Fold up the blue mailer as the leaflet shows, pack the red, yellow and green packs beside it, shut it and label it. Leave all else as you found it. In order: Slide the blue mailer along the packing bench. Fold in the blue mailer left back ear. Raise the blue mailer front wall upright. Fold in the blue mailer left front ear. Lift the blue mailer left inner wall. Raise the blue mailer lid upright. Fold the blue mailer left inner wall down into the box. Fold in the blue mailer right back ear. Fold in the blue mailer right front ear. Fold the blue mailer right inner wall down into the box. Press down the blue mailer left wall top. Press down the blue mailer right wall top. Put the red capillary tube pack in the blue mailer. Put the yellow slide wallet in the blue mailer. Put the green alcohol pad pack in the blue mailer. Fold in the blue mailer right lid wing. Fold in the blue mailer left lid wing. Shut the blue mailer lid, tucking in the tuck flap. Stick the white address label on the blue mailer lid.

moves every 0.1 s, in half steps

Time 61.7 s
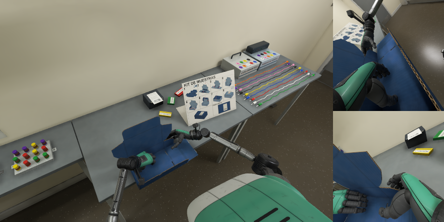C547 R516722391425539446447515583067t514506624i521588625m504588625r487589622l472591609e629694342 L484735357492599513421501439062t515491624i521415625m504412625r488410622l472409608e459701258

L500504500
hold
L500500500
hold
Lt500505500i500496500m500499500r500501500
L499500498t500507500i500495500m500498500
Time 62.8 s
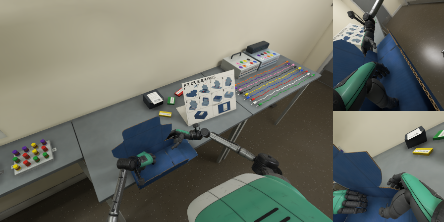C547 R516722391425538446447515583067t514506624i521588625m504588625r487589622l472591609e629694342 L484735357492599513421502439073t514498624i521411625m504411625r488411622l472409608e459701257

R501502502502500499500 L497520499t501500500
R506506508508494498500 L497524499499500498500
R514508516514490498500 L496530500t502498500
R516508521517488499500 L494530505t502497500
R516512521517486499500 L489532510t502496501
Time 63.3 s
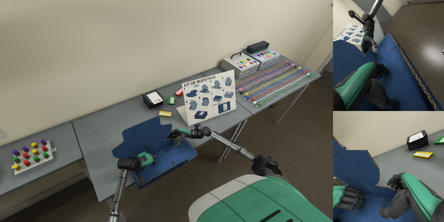C547 R519723393429544445442508581067t514506624i521588625m504588625r487589622l472591609e628694342 L484735358492599513421502439074t515500624i521411625m504411625r488411622l472409608e459701258

R509508515511490499500 L487532515t502495501
L485532516t500494501
L485534511t497492501
Lt493490501
Lt494490501i500501501
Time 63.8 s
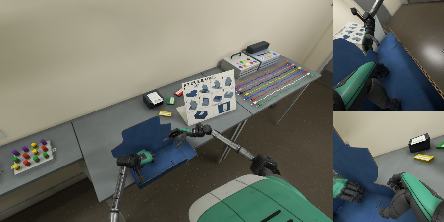C547 R521724394431547444439504579067t514506624i521588625m504588625r487589622l472591609e627695342 L483735360492599512421501439076t520501624i521410625m504411625r488411622l472409608e460699261

Lt493489501
Lt492488501
Lt492488500
R496506506 Lt491487500i500502500
R493508510 Lt491486500
Lt490486500i500503500
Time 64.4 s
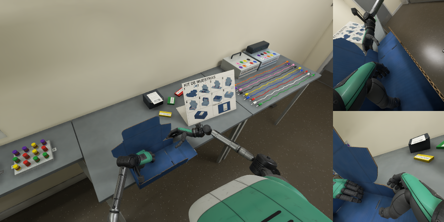C547 R521725394431547444439504579067t514506624i521588625m504588625r487589622l472591609e626695342 L483735360492599512421501438075t519499624i521409625m504411625r488411622l472409608e460700261

Lt490485500
Lt489484500
Li500504501
L495532503t495487500
L496518502t497488500i500505501
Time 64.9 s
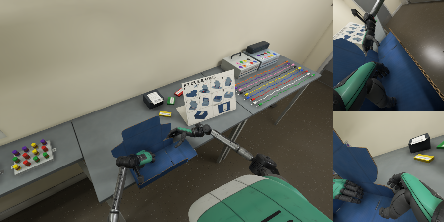C547 R520725395431547444439504579067t514506624i521588625m504588625r487589622l472591609e626695342 L483735360492599513421502439068t509493624i521409626m504411625r488411622l472409608e460700260

L499498498t500490500i500505500
L501490497t503494500
L502490499t505503500
Lt505509500i500498500
Lt504510500i500497500
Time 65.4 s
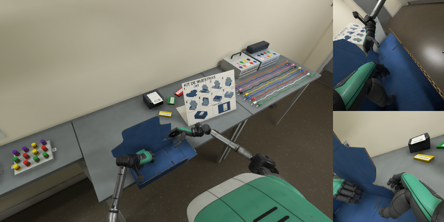C547 R520725395431547444439504579067t514506624i521588625m504588625r487589622l472591609e626695342 L483734360493599513421502439062t513489624i521414626m504411625r488411622l472409608e459700260

hold
hold
hold
L503498497
hold
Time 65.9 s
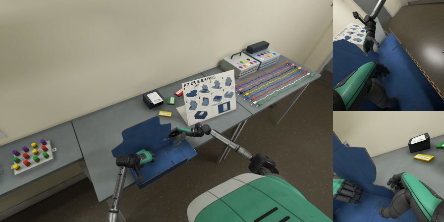C547 R520725395431547444439504579067t514506624i521588625m504588625r487589622l472591609e626695342 L483733360493599513421502439069t515495624i521411626m504411625r488411622l472409608e459700260

L501498497
hold
hold
hold
B496500500
B489500500
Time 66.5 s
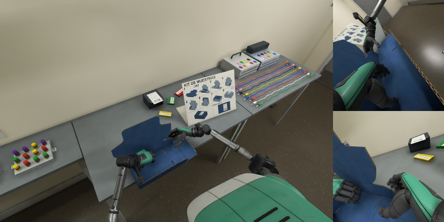C547 R520726395432547444439505579067t514506624i521588625m504588625r487589622l472591609e626695342 L484734359493599513421502439069t515495624i521411626m504411625r488411622l472409608e459700259

B487500500
hold
hold
hold
hold
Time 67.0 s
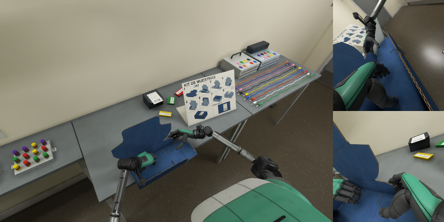C547 R522726392432547444439504579067t514506624i521588625m504588625r487589622l472591609e628695339 L485734357493599513421502439069t515495624i521411626m504411625r488411622l472409608e461700256

hold
hold
hold
hold
hold
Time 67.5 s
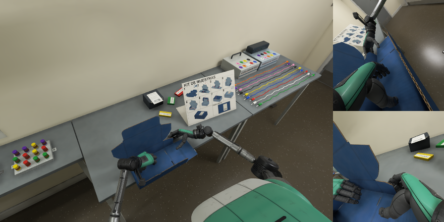C547 R522725392431547444439504579067t514506624i521588625m504588625r487589622l472591609e628695339 L485733356493599513421502439069t515495624i521411626m504411625r488411622l472409608e461700256

hold
R500498500 L496504495500502500500
R498496501500498500500 L491510491501504497500
R496496502 L492514493
R497498497500494500500t501498500i500502500m500502500r500502500l500502500 L497514497
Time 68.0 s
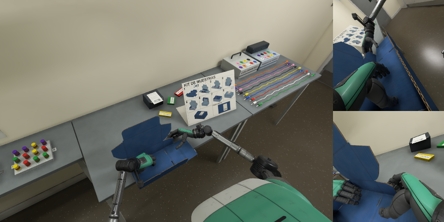C547 R522725392432547443438504578068t514505624i521588625m504588625r487589622l472591609e627695339 L484735355494599514420504441069t515495624i521411626m504411625r488411622l472409608e461700255

R503500483502478499500 L497518499t500501500
R509498472503460497500m500502500 L497524499
R508496470504452494500t500497500i500503500m500503500r501503500l500503499 L497528499
R505498473507450492500i500501500m500502500l500503499 L496534500
R502498477510448493500t500496500i500502500m500503500r500503500l500504498 Lt501500501
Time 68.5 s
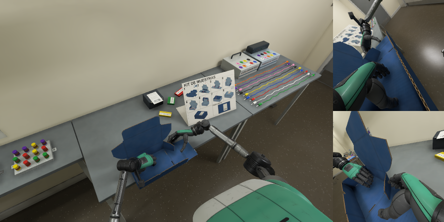C547 R526724385459553425413504550077t515502624i521595625m504592625r488593622l473594608e619693344 L485735356493599513420502440071t514497624i521412625m504411625r488411622l472409608e461700256

R502500479514450491500t500498500l500502499 L495534498498502496500i500499500
R500498485518458492500t500496500i500502501m500505500r500504500l500504498 Lt502499501i500499500
R499498487519466493500t500498500i501501501m500502500r500502500l499504498
R507498481516480497500t500496500i501504500m500504500r500504500l499506498 Li500498500
R518500472512494497500i501504500 Lt502499501
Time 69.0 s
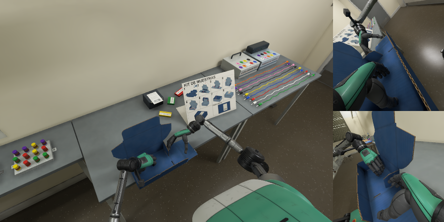C547 R529724379485566426403503523086t515496624i521598626m504597625r487598622l472597606e611689348 L485735355493599513419502441071t514496624i521411625m504411625r488411622l472409608e461700256

R538502463502516499500e596506475 Lt502499501
R551504457490534502500 Li501498500
R556504459487546506500 L495534498t502499501
R552504465489550505500i500499499
R536502479491550504500i500498500
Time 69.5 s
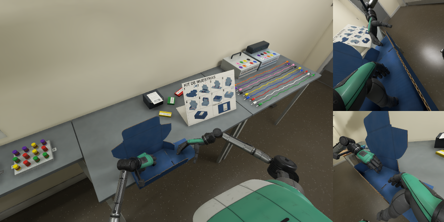C547 R541724368458561433417504555088t515495624i521599625m504598625r487599622l472599605e642687336 L485735355492599513420501441070t514496625i521411625m504411625r488411622l472409608e461700256

R521500493495548503500
R508502498496550502500 Lt503498500
R502502499498548501500
R496500502500538500500
R495500503500526500500
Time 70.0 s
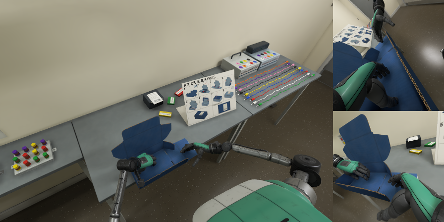C547 R542724367434559454446504584088t515495624i521598626m504598625r487599622l472599605e657673329 L484735355492599513420501441070t515496624i521410625m504411625r488411622l472409608e461700256

R495500503500520500500
R495502503501520497500
R492502502501520497500 Li500499500
R488500503499520498500
R485502509499520498500
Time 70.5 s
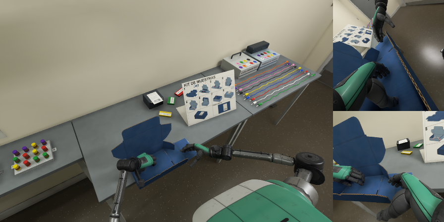C547 R540724367428561468462504592088t515495624i521598626m504598625r487599622l472599605e658669330 L485735355492599513419501441070t515496624i521410625m504411625r488411622l472409608e461700256

R483502515501520497500
R480502524502522495500
R469502543502518495500
R458500557501514497500
R451502560500514496500
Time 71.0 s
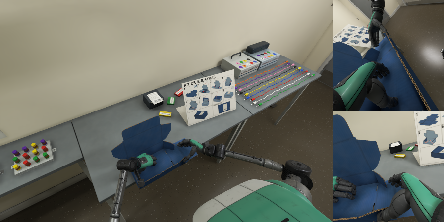C547 R533724378425563480478504597090t515493624i521598626m504598625r487599622l472599605e653684328 L485735355492599513419501441070t515496624i521410625m504411625r488411622l472409608e461700256

R451502547
R454502515501490497500
R458502486500472500500t501503501 Lt503499501
R460504476500464500500t501503501
R459502477500462500500t502501501i500501500m500501500r500501500l500501500
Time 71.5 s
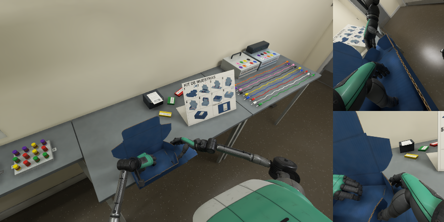C547 R523724377431564467460504592087t514496625i521599626m504598625r487599622l472599605e643688335 L485735355492599513419501441071t515496625i521411625m504411625r488411622l472409608e461700256

R454502477502470499500 Lt504498500i500499500
R454502477501480497500t503496500i500503500m500503500r500503500l500502499
R456502476501490497500t503495499
R459502477501496497500t504493498i501503499m500504500r500504500l500504498
R465502481501500497500t504493498i501504499
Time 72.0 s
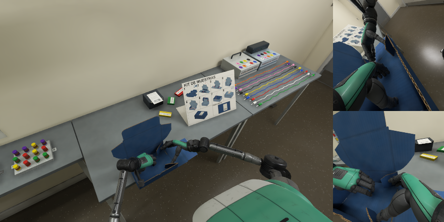C547 R512724370437566459448503585095t515492624i520601626m504603625r487603622l472602604e635690339 L485735355493599513419502441071t515496624i521410625m504411625r488411622l472409608e461700256

R469502486501504497500t503492498i501506498m500504500r500504500l500503498
R472502487501506497500t501493498i501507498r500503500 Lt504498501
R481502493i501506498m500503500
R509504509498498501500
R531504525497494503500t499505502i500497501m501496500r500496500l500498501
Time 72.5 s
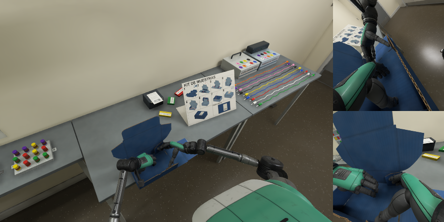C547 R510724369437566460449503586096t517486622i522608624m504606625r487606622l473601604e632693338 L484735355492599513419501441070t515496624i521410625m504411625r488411622l472409608e461700256

R535504528t498506502i499494502r500495500 Lt504498501
R531502525498502501500m500495500r500495500l499498501
R534504526498508501500t499505501i500495501m499500500r500496500 Li501500500
R539504528498516501500t500517503i500492502m500497500
R539504528498526501500t501532502i500485502m500492500
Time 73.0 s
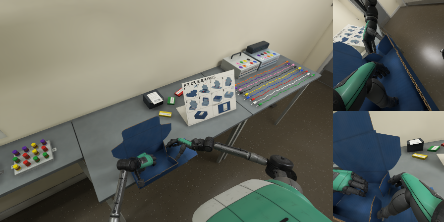C547 R521724376432565464456503590080t515503626i521596627m504600625r487599622l472596606e640688337 L484735356492599513419501441071t515496624i521410625m504411625r488411622l472409608e461700256

R531502525498530501500t501535500i499483502m500490501l500503499
R516502515498518501500t499485497i500508498m500501500 Lt503497501i500500501
R502502508500506500500t499477498i500509498m501500500r500494500l500499500
Rt499489497i501498497m500491499r500487500l500492503
R496504502t500499499i500495499m500494500r500494500l500495502
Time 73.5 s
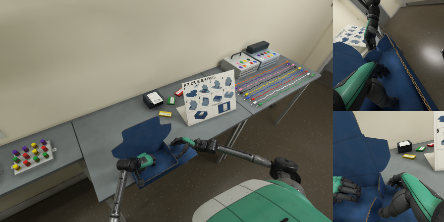C547 R524724378428564472467503594068t515505625i521589626m504589625r487590622l472593608e644688334 L484735355493599513419502441070t515496625i521411626m504411625r488411622l472409608e461700256

Rt500494499i500504499m500504500r500504500l500501500
Rt500489500i500510500m500510500r500510500l500505498 Li500500499
Rl500505498
hold
hold
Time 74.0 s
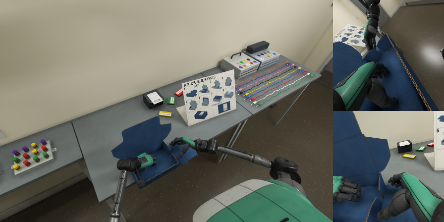C547 R524724378428564472466503594088t515495625i521598626m504598625r487599622l472598606e644688334 L485735356492599512419501441070t515496625i521410625m504411625r488411622l472409608e461700256

L497502503500500500500
hold
Lt501500500
L501504497t498502499
Lt497502499
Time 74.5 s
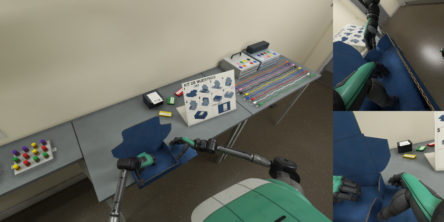C547 R524724379429564472466503594088t515495625i521598626m504598625r487599622l472598605e644688334 L484735356491599512420500441069t517494625i521411625m504411625r488411622l472409608e461699257

L499510498501500497500
R500502500 L499518498500500496500t498502500
L497526495500500496500
L497534495502502495500
L496538495
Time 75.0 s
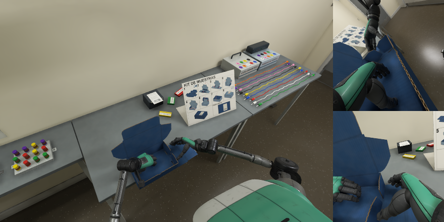C547 R525724378428564472466503594088t515495625i521598626m504598625r487599622l472598605e644688334 L485735355493599513419502441071t512497624i521411625m504411625r488411622l472409608e461700256

hold
Lt503499501
hold
Lt504499501
Li500500501
Lt505499501
Li500501501
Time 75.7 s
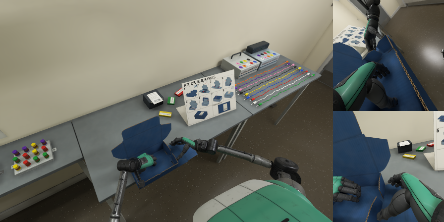C547 R524724378428564472466503594088t515495625i521598626m504598625r487599622l472598605e644688334 L485735355493599514419502441071t513496624i521410626m504411625r488411622l472409608e461700256

Lt506499501
R497502503
Lt507499501
Li499501500
R500504500504498498500t500496499i500504500m500504500r500504500l500503498 Lt507499501
R531510486520486495500t500494499i500507499m500507500r500507500l500505497 Li499501499
R563516469538476491500t500497500i500503500m500503500r500503500l500503498 Lt508499501
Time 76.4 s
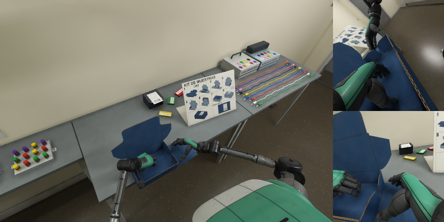C547 R530725376432569475460494592096t515491624i521604625m504603625r487604622l473599605e647685333 L485735355492599513419502441070t514496624i521411625m504411625r488411622l472409608e461700256

R565518463541486490500t500498500i500501500m500502500r500501500l499504498
R550514466535502490500
R544514466533512491500t500501500i500499500m500499500r500499500l499502499e542504443 Lt508498501
R543514465536516492500t500501500m500499500r500499500e539516431
R543516460540516492500t500502501i500499500m500498500r500498500e531546400 Lt509498501
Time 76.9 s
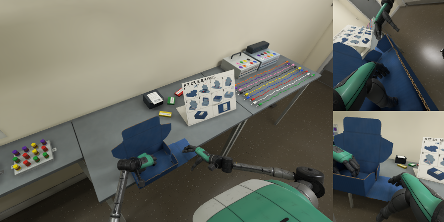C547 R544728366438579504462465586095t515491624i521599626m504603625r487603622l472602604e661681319 L485735355492599513419501441070t514496624i520411625m504411625r488411622l472409608e461700256

R544528457544518495500t500505502i500502500m500499500e518578353 Li501500501
R544540457544518495500t500502501i500504499m500498500l501498501e497590316
R532540470535514495500t500503501m500499500r500498500e480570342
R517534483523510498500t500513502i500495501m500496500e469548385
R508530490515506500500t500499500i500499500m500499500e461538401
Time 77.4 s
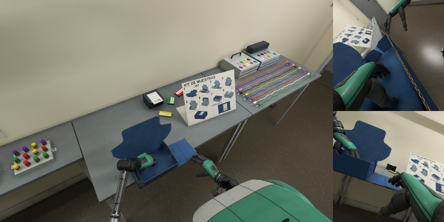C547 R554736359443574537471440575083t515501626i521598626m504599625r487600622l472600605e659698282 L485735356492599513419501441070t514495625i521411626m504411625r488411622l472409608e461700256

R508530490513506500500t500507501i500496501m500497500e447538395 Lt509499500
R507528490513506500500t500493498i500502499m500501500e424538379
R506528489513506500500t500502500i500499500m500499500
R502522490510504498500t500509501i500496501m500497500
R500512496504502498500t500513502i500494501m500496500e463504462
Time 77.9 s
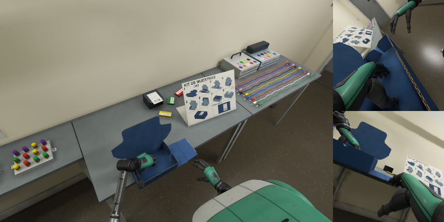C547 R556742356446569548473432568076t515505627i521596627m504597625r487600622l472600605e637707252 L484735355492599514419502441070t515495624i521410626m504411625r488411622l472409608e461700256

Rt500492498i500504499m500503500r500501500l500501500 Lt509499501
Ri500506498m500504500r500500499 Li500501499
Lt509499501
Re508500507
hold
